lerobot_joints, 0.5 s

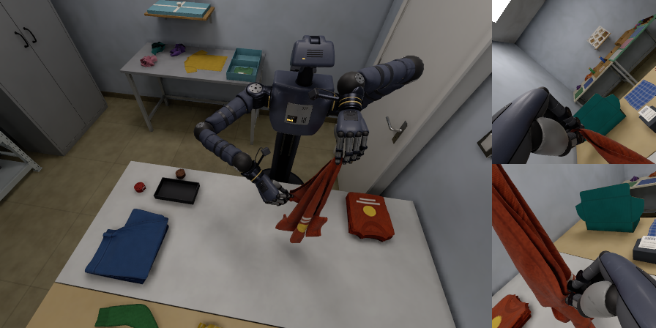R joints 77 41 -67 94 100 -44 45, 588 -24 1159, -23 78 -59, 95 30 3, 0, tips 14 44 124, 22 52 126, 4 44 122, -13 47 121, -28 49 109. L joints 152 19 -121 85 88 -57 58, 616 76 1428, 50 11 -86, -86 14 -49, 0, tips 15 -40 125, 21 -51 126, 3 -47 125, -12 -47 122, -28 -49 109. Torso joints 730. Base. Camera 1061 -127 1908, -62 -9 -78, -16 99 2
{"right_j1.pos": 77.0, "right_j2.pos": 41.4, "right_j3.pos": -66.6, "right_j4.pos": 94.1, "right_j5.pos": 99.5, "right_j6.pos": -44.3, "right_j7.pos": 45.0, "right_grip.pos": 0, "right_thumb_x.pos": 14.0, "right_thumb_y.pos": 44.1, "right_thumb_z.pos": 124.1, "right_index_x.pos": 22.4, "right_index_y.pos": 52.3, "right_index_z.pos": 126.3, "right_middle_x.pos": 4.5, "right_middle_y.pos": 43.7, "right_middle_z.pos": 122.3, "right_ring_x.pos": -12.8, "right_ring_y.pos": 47.1, "right_ring_z.pos": 121.2, "right_little_x.pos": -27.6, "right_little_y.pos": 49.1, "right_little_z.pos": 109.4, "left_j1.pos": 152.2, "left_j2.pos": 19.3, "left_j3.pos": -121.3, "left_j4.pos": 85.2, "left_j5.pos": 87.6, "left_j6.pos": -56.9, "left_j7.pos": 57.9, "left_grip.pos": 0, "left_thumb_x.pos": 15.3, "left_thumb_y.pos": -39.5, "left_thumb_z.pos": 125.0, "left_index_x.pos": 21.1, "left_index_y.pos": -51.1, "left_index_z.pos": 125.9, "left_middle_x.pos": 2.9, "left_middle_y.pos": -47.2, "left_middle_z.pos": 125.0, "left_ring_x.pos": -12.2, "left_ring_y.pos": -46.8, "left_ring_z.pos": 121.6, "left_little_x.pos": -27.8, "left_little_y.pos": -48.6, "left_little_z.pos": 109.0, "t1.pos": 730.2, "forward.pos": 0.0, "left.pos": 0.0, "turn_left.pos": 0.0}

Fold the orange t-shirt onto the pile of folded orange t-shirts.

{"right_j1.pos": 86.8, "right_j2.pos": 48.7, "right_j3.pos": -68.7, "right_j4.pos": 99.2, "right_j5.pos": 89.2, "right_j6.pos": -53.2, "right_j7.pos": 51.6, "right_grip.pos": 0, "right_thumb_x.pos": 19.4, "right_thumb_y.pos": 77.1, "right_thumb_z.pos": 106.0, "right_index_x.pos": 18.5, "right_index_y.pos": 29.5, "right_index_z.pos": 115.7, "right_middle_x.pos": 5.1, "right_middle_y.pos": 40.3, "right_middle_z.pos": 119.6, "right_ring_x.pos": -12.7, "right_ring_y.pos": 47.3, "right_ring_z.pos": 121.6, "right_little_x.pos": -27.5, "right_little_y.pos": 49.0, "right_little_z.pos": 109.4, "left_j1.pos": 150.5, "left_j2.pos": 18.5, "left_j3.pos": -118.8, "left_j4.pos": 84.7, "left_j5.pos": 85.7, "left_j6.pos": -61.9, "left_j7.pos": 58.9, "left_grip.pos": 0, "left_thumb_x.pos": 19.7, "left_thumb_y.pos": -74.9, "left_thumb_z.pos": 106.7, "left_index_x.pos": 18.9, "left_index_y.pos": -29.8, "left_index_z.pos": 116.1, "left_middle_x.pos": 4.9, "left_middle_y.pos": -38.9, "left_middle_z.pos": 120.1, "left_ring_x.pos": -12.2, "left_ring_y.pos": -46.4, "left_ring_z.pos": 121.4, "left_little_x.pos": -27.8, "left_little_y.pos": -48.5, "left_little_z.pos": 109.0, "t1.pos": 730.3, "forward.pos": 0.0, "left.pos": 0.0, "turn_left.pos": 0.0}
